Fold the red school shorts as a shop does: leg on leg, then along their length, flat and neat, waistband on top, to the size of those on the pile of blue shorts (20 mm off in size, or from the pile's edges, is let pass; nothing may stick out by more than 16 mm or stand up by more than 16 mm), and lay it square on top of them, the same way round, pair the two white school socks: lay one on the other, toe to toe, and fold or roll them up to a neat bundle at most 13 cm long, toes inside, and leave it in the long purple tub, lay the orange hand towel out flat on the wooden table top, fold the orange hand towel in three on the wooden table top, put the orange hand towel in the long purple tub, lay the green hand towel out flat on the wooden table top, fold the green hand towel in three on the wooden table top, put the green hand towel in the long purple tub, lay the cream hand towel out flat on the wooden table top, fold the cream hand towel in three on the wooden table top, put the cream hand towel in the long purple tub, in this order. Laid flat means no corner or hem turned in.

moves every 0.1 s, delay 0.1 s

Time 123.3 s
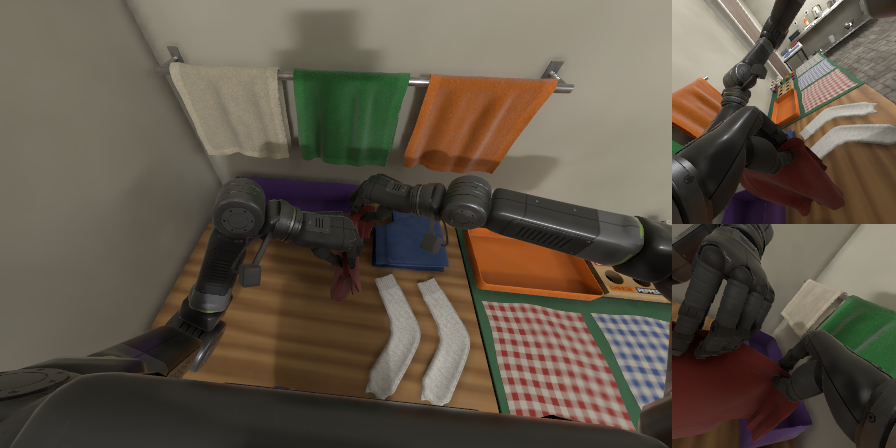C553 R514602336454586524424448540003t518532624i521551626m508550626r487547621l473549610e621564278 L509602305533594501406533497002t514466625i521448626m501449627r487451622l472451609e430623277 E505552

R521496508502499502500 L522497504500498499500e506494513
R518497508501499502500 L520497505500498499500e504493514
R517497508501499502500 L519498505e503493514
R516497508 L517498505500499499500e503493513
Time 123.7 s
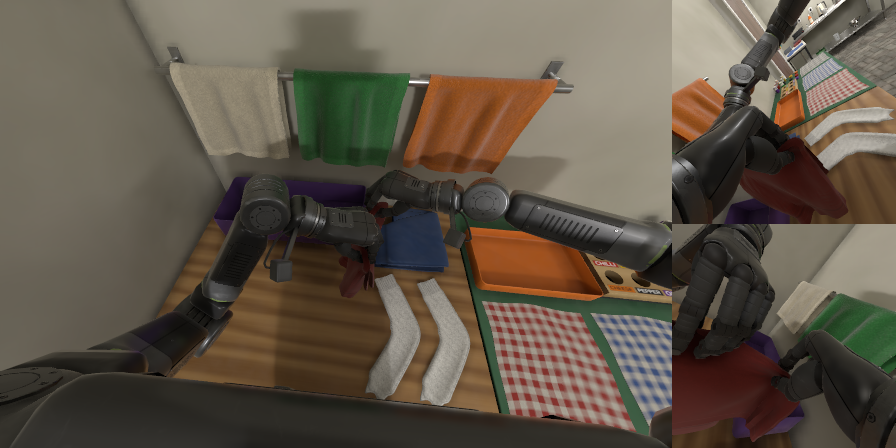C553 R522601339451584524425446538003t518532624i521551626m508550626r487547621l473549610e625566272 L517601307533594502406533495002t514466625i521448626m501449627r487451622l472451609e432620283 E505552

R514497508501499501500 L515498505500498499500e503493512
R511497508501499501500 L513498505e502493511
R510498508501499501500 L511499505e503494509
R509498508 L510499505500499500500
